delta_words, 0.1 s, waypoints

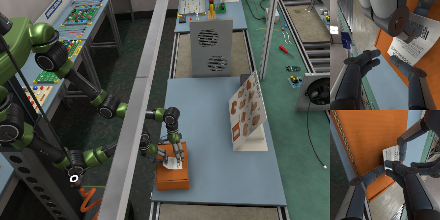R -137 1231 907, 64 77 -4, 77 -64 2, 0, tips 0 -7 144, 12 6 146, -12 5 146. L -59 1222 901, 17 63 -76, -26 77 59, 20, tips 0 19 145, 12 -18 146, -12 -18 146. Base. Camera 1342, -8 69 72, 99 11 0

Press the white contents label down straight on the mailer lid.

R left 1t500509496i500491495m500491496 L right 1 down 1 tipaway 0 close 1t500500500i500500500m500500500 B500500500
